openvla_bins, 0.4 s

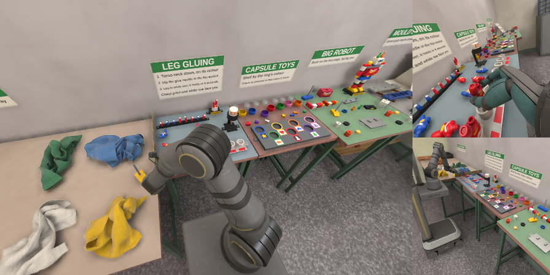R -123 55 709, -24 -36 90, 96 -20 17, 10, tips 14 24 104, 13 55 105, 6 38 54. Base. Head -15 48. Camera 1442, 0 -67 -74

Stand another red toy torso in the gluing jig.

128 131 132 133 131 126 0 127 127 129 128 129 128 128 128 128 128 128 128 128 128
